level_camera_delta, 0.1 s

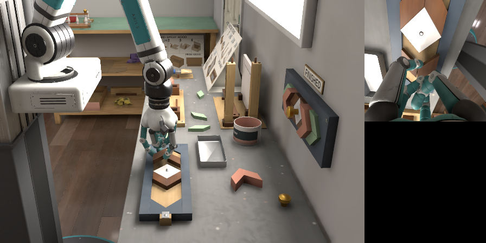R -66 570 1053, 0 100 0, -72 0 69, 27, tips 0 -21 147, -22 7 88, 13 18 147, -12 18 147, 14 4 113. Base. Camera 622, 0 41 91, 100 0 0

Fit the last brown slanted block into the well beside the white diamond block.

R500501502500501500485t500506497i501499504m499496498r501496498l502501495
